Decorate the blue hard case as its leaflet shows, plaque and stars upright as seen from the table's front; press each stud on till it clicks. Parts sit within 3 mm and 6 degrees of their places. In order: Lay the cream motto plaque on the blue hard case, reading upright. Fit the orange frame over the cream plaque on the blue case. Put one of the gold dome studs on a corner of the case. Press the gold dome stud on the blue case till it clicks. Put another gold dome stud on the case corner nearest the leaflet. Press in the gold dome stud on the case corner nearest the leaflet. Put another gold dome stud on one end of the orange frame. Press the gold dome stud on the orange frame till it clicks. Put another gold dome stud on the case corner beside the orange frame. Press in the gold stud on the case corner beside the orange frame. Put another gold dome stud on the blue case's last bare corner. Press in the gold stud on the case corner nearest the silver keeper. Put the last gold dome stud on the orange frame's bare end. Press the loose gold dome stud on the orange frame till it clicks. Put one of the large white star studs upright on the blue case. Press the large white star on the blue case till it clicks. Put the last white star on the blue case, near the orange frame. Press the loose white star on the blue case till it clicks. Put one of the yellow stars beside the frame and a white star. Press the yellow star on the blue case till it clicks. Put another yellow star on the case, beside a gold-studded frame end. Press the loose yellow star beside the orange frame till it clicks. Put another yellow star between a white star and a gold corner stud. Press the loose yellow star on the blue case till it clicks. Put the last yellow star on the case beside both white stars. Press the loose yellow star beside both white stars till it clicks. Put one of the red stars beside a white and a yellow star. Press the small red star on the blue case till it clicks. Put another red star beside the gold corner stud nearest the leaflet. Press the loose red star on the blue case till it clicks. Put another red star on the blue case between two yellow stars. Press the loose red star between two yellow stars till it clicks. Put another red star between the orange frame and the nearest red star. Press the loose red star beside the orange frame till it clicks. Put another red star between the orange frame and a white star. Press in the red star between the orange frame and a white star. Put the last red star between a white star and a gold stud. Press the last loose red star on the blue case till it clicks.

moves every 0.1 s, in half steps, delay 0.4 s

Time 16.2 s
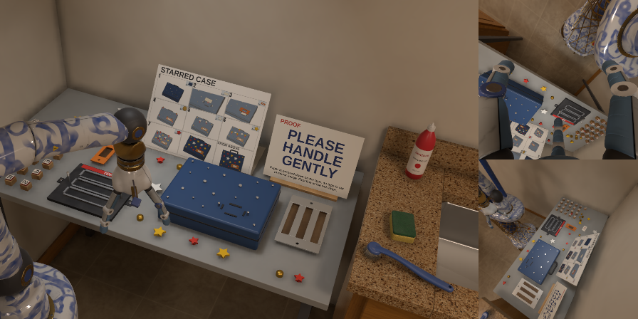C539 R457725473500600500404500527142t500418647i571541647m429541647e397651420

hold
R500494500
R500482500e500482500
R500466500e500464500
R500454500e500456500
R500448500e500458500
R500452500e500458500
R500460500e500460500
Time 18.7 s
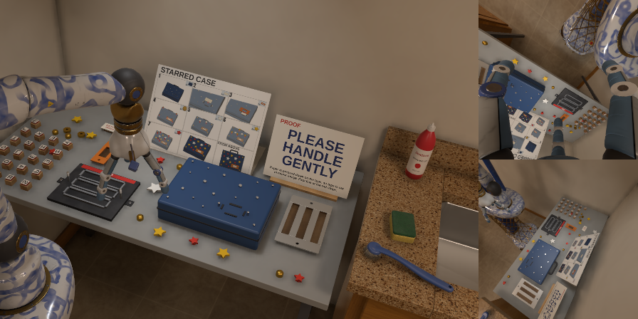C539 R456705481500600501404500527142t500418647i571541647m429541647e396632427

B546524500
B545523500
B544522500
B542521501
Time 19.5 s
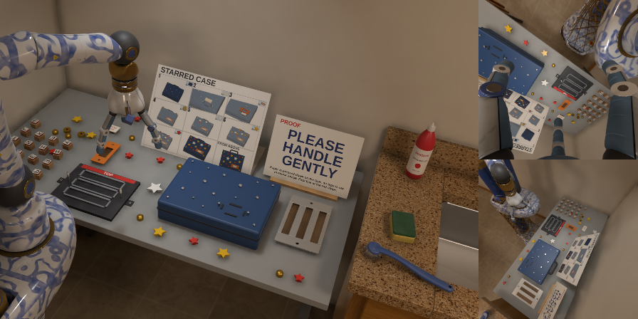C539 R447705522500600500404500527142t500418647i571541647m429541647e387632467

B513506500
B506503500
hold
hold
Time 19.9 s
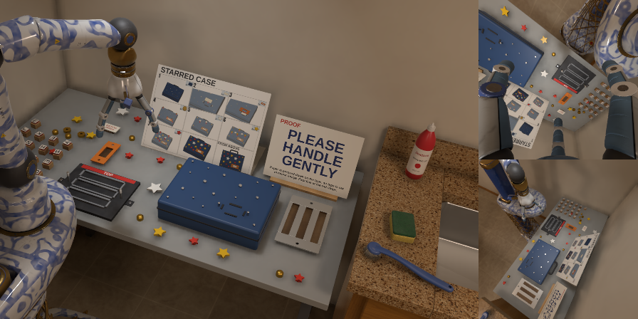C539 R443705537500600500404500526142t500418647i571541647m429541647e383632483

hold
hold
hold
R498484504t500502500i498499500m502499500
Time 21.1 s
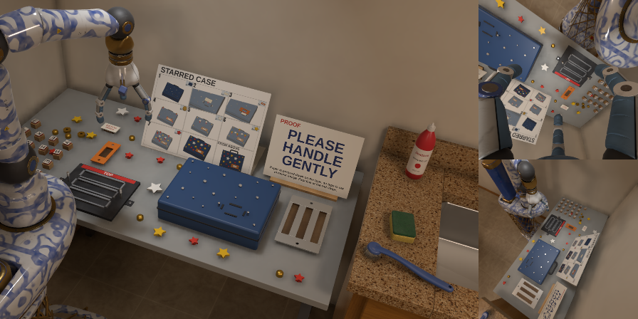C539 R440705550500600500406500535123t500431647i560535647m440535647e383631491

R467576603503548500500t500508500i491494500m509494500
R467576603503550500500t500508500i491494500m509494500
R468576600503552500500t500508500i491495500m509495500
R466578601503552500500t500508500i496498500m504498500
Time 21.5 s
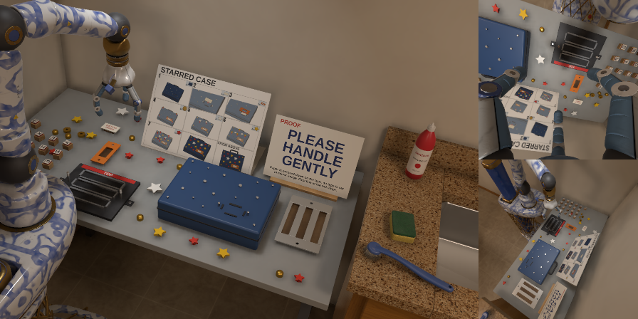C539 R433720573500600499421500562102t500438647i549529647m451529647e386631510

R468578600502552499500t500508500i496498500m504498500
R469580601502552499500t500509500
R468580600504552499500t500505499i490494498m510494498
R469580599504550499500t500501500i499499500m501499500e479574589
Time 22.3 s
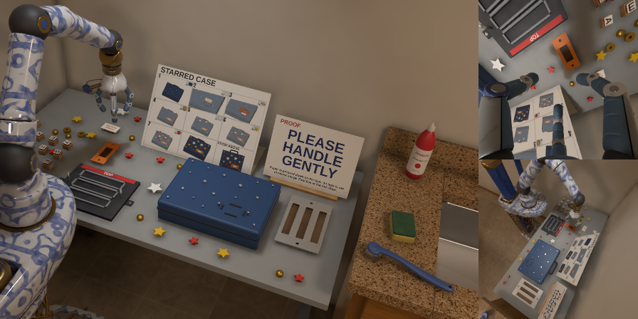C539 R419754618500600499488501599064t500457647i533519646m467519646e384650554

R474584582504534499500
R481574564503524500500
R487564545503516500500
R492550526
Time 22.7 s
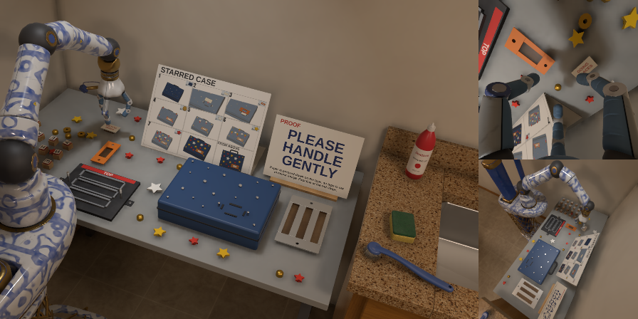C539 R412773639500600498521502598067t500458647i536520647m464520647e381671573

R498536511
R501518504503502500500
hold
R500500500
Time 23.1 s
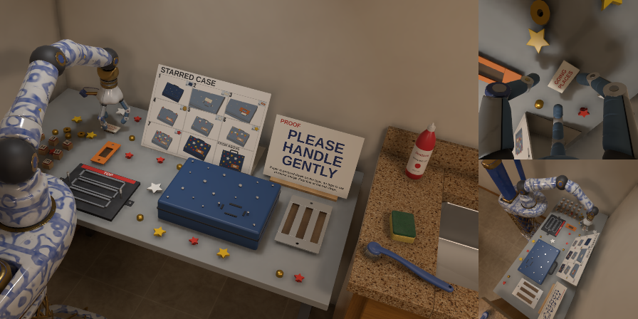C539 R408788651500600498537502593067t500458647i536520647m464520647e382692582

hold
hold
R499502508
R496504515
R498510511
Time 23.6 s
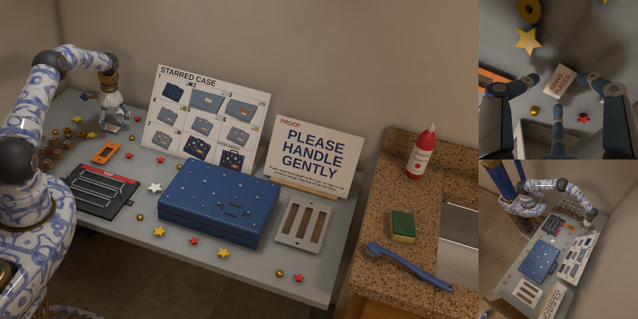C539 R408792652500600499538501592067t500458647i536520647m464520647e382696583

R500514503
R500514500
R500510500
R500506500
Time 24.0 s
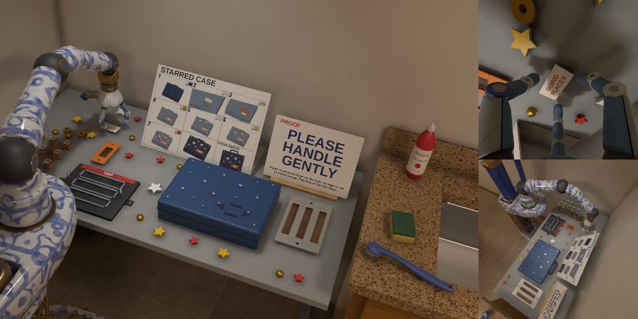C539 R408793654500600499538501593067t500458647i536520647m464520647e383698584

R500502500
hold
hold
Rt500503500i497499500m503499500
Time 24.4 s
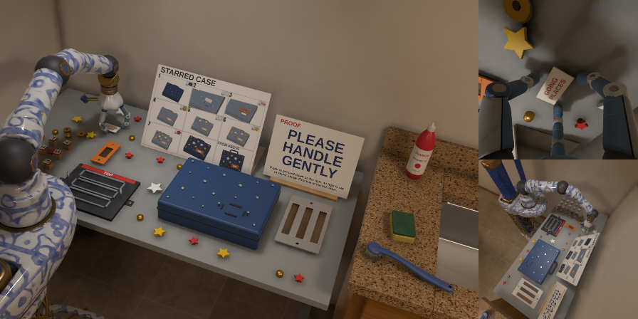C539 R408795654500600499538500593067t500458647i536520647m464520647e383701584

Rt500505500i495498500m505497500
Rt500505500i495497500
Rt500506500i495497500m505497500
Rt500506500i495497500m505497500
Rt500506500i495497500m505497500
Rt500506500i495497500m505497500
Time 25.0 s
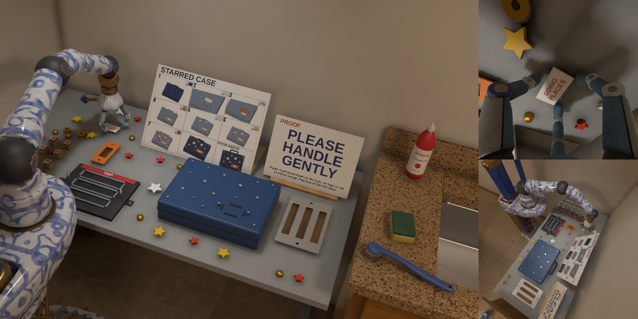C539 R408796654500600500538500593061t500461647i533519647m467519647e383701584

Rt500500499i494497499m501500499
Rt500500499i494496499
Ri494496499
Rt500505499i500499499m503497499
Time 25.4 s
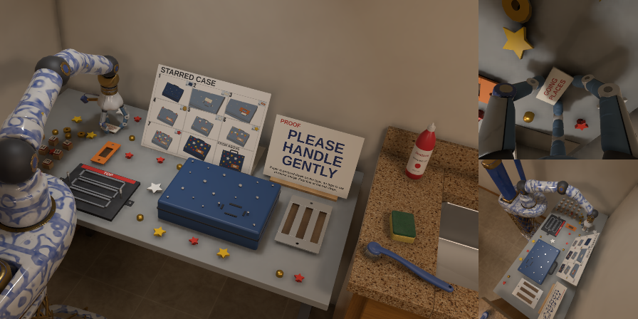C539 R408796654500600500538500593050t500467647i528517647m472516647e383701584

Ri501499499
hold
Rm501498500
hold
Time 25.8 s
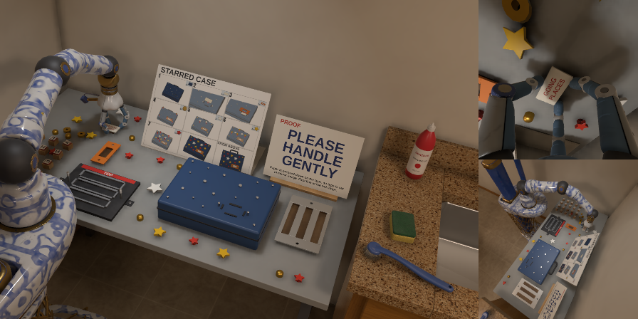C539 R408796654500600500538500593047t500466647i523514647m472517646e383701584

hold
R505480496500504500500
R514460489500508500500
R535454466500520500500
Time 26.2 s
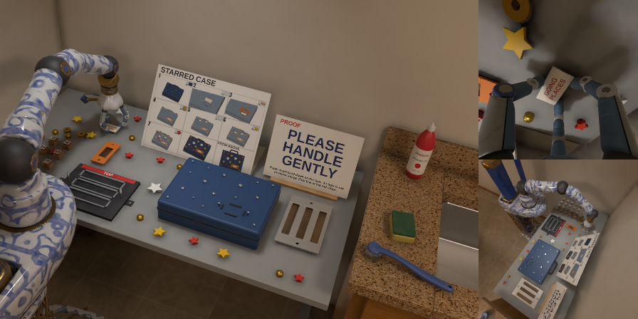C539 R408796654500600500538500593046t500467647i525515646m474517646e383701584

R555458441500534500500e498428481
R572462423500548500500
R584466412500558500500
R590470407499566498500
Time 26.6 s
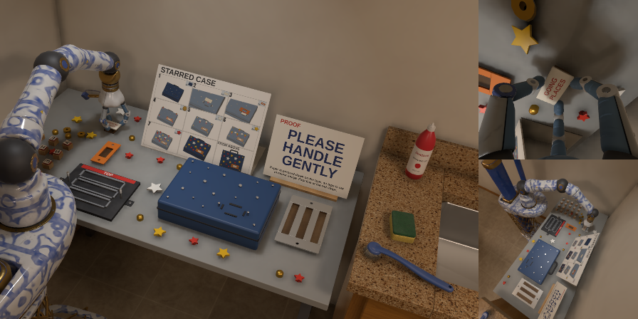C539 R410790652500600500543500590046t500467647i525515646m474517647e383697583

R592472406497572500500
R589476405497574500500
R590478404497578500500e523474480
R589478405497580500500e524482485
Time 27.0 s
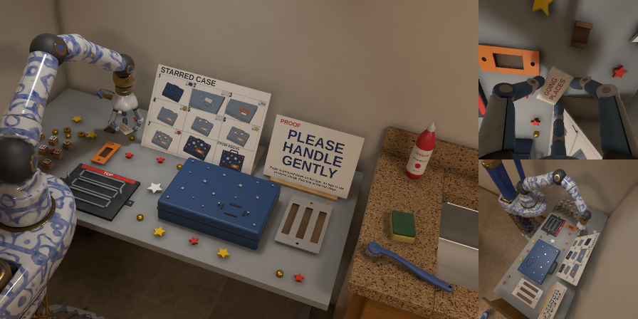C539 R427782634500600501574499567046t500467647i525515646m474517647e385681578

R590478407497582500500e530486487
R587482409500582500500e534492489
R587484409500580500500
R585482410497580500500
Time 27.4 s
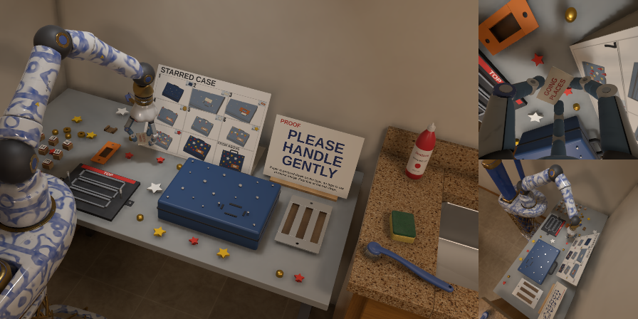C539 R447777613500600501599500515046t500467647i525515646m474517647e390671573

R587484409497582500500
R590486407499582498500
R590484407500580500500
R589484405500578500500e560522487
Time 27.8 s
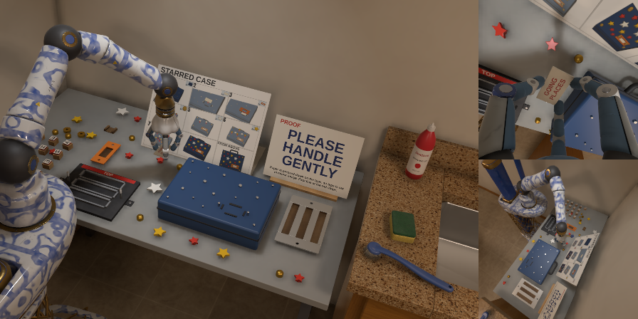C539 R466773592500600501589500454046t500467647i525515646m474517647e398669569

R590488404499576498500e565528483
R590490404499572498500e572530476
R590492404500568500500e576532468
R587498406502560499500e577534462
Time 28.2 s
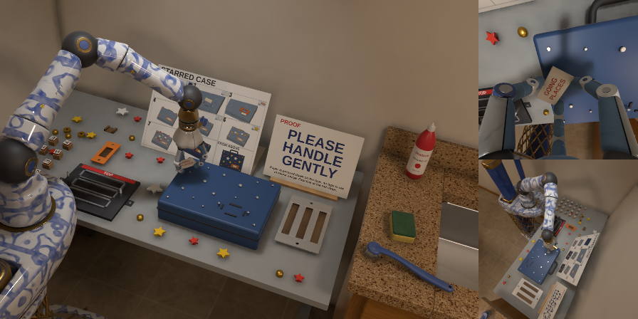C539 R485769572500600501544501410046t500467647i525515646m474517647e410671566

R581502411502552499500e573536457
R569510425500540500500
R555518443499526498500
R533526467500514497500
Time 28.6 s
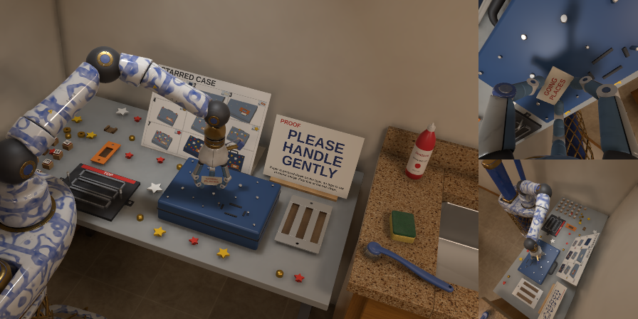C539 R505767550500600500491500400046t500467647i525515646m474517647e426678561

R510528487
R502518496
hold
hold
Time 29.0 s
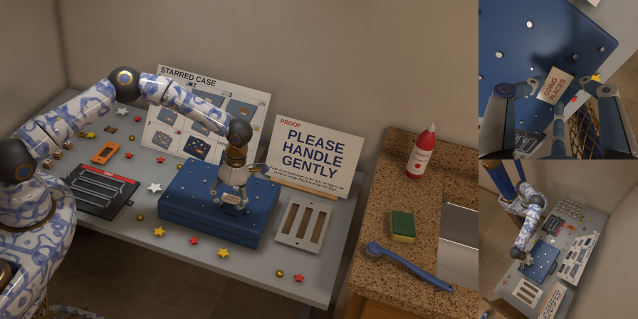C539 R519770535500600500465500406046t500467647i525515646m474517647e441686552

hold
hold
hold
R500498503
hold
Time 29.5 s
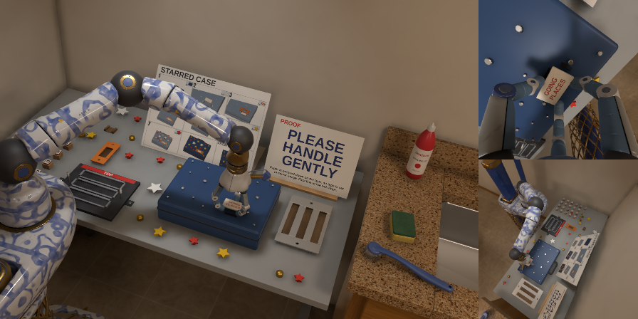C539 R520774534501600501464501407046t500467647i525515646m474517647e443688551

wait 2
R500502493508502497500
R499504488514502495500
R498506491510502497500
R500508497
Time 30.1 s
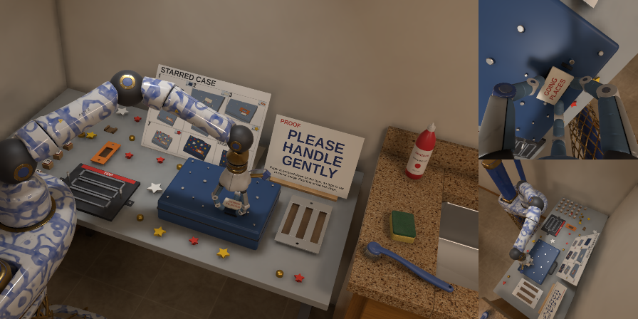C539 R520773534501600501464501407046t500467647i525515646m474517647e443688551

R502510499
R500508500
R500504500
hold
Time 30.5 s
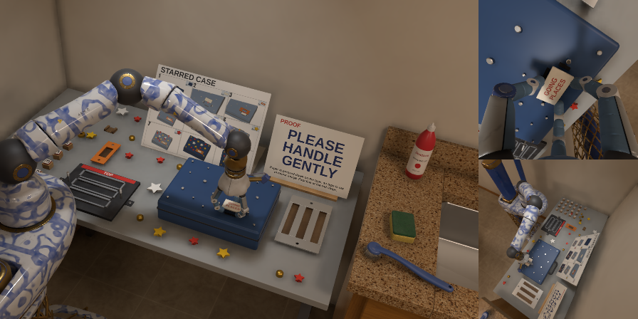C539 R520775533503600508463508408046t500467647i525515646m474517647e443686549

hold
hold
Rt500502499
Rt500501500i500499500m500499500
Rt500499500i501500500m499500500
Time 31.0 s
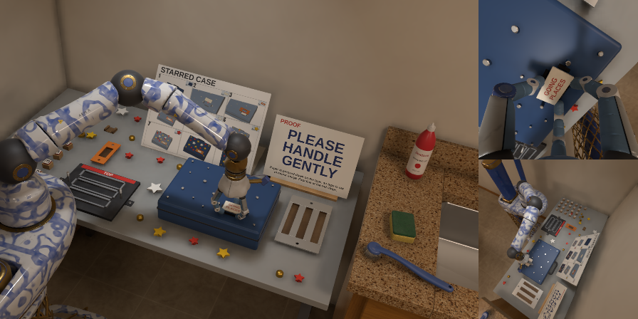C539 R520776533503600507463508408046t500467647i525515646m474517647e444687549

Rt500499500i501501500m499501500
Rt500498500i502501500m498501500
Rt500498500i503502500m497502500
Rt500496500i504502500m495503500
Rt500498500m494503500
Rm494503500
hold
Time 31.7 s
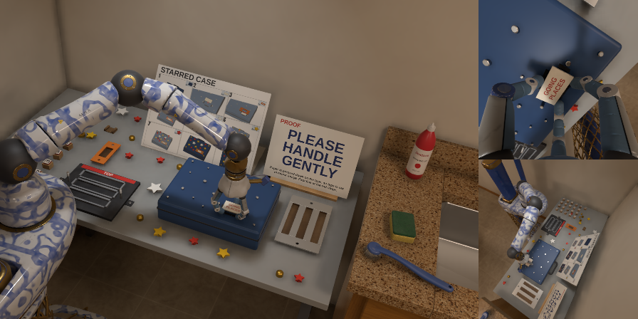C539 R520776533503600507463508408049t500465647i525516646m473517646e444687549

Ri502501500m497502501
hold
hold
R495480504500498500500t500495500i507503501m493504501
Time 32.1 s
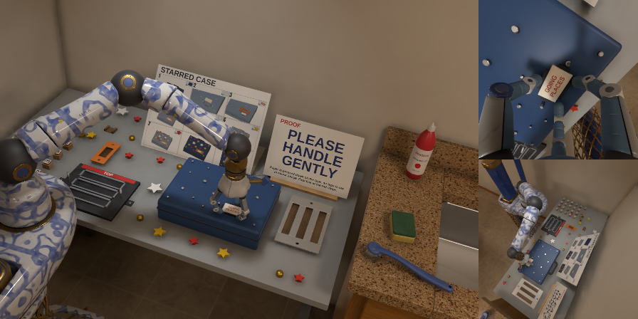C539 R520776533503600507463508408056t500462647i528518646m469519646e444687549

R487458510500494500500t500489500i511506501m487507500
R463452528499486498500t500487500i513507501
R437462545497478500500i510505500m493503500e440456540
R413476564497470500500m498500500e422456549
R400490576497462500500
